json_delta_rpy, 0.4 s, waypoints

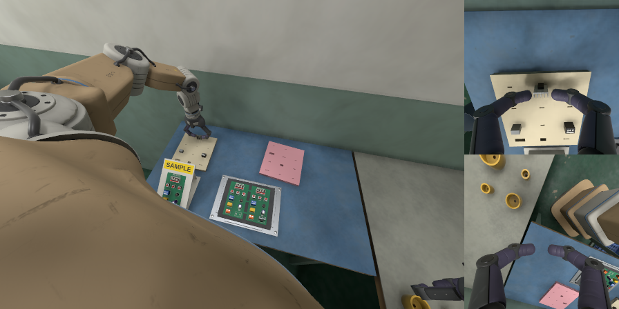R 318 -291 201, 0 0 -100, -74 67 0, 18, tips 0 -18 130, 0 17 131. L 380 520 28, 0 0 -100, 46 -89 1, 29, tips 0 23 130, 0 -23 130. Base. Head 40 55. Camera 72 48 656, 44 37 -82, 64 -77 0

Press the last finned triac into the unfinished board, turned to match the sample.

{"right": {"position": {"x": 0.2, "y": 0.0, "z": -0.1}, "thumb": {"thumb_x": 0.0, "thumb_y": 0.2, "thumb_z": 0.0}, "index": {"index_x": 0.0, "index_y": -0.2, "index_z": -0.4}}, "left": {"position": {"x": 0.3, "y": 0.1, "z": -0.1}, "rotation": {"roll": 0.1, "pitch": 0.1, "yaw": -0.1}, "grip": 0.14, "thumb": {"thumb_x": 0.0, "thumb_y": -6.0, "thumb_z": 0.0}, "index": {"index_x": 0.0, "index_y": 5.0, "index_z": 0.0}}, "head": {"pan": -0.1, "tilt": 0.0}}
